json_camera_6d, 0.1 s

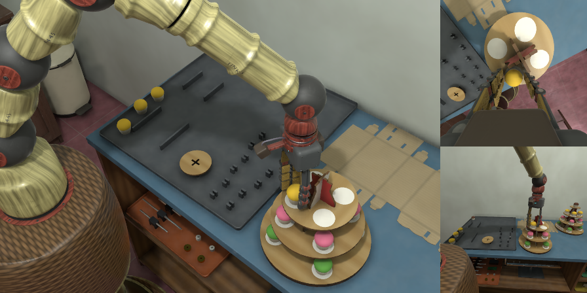R 168 98 1113, 6 67 74, 33 68 -65, 51. Base. Camera 1899, -7 -67 -74
{"arm": {"position": [0.168, 0.098, 1.113], "rotation": [0.943, -0.283, 0.176, 0.327, 0.684, -0.652], "gripper": 0.051}, "base": [0.000, 0.000, 0.000]}

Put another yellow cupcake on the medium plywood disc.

{"arm": {"position": [0.168, 0.094, 1.108], "rotation": [0.943, -0.284, 0.175, 0.327, 0.684, -0.652], "gripper": 0.051}, "base": [0.000, 0.000, 0.000]}
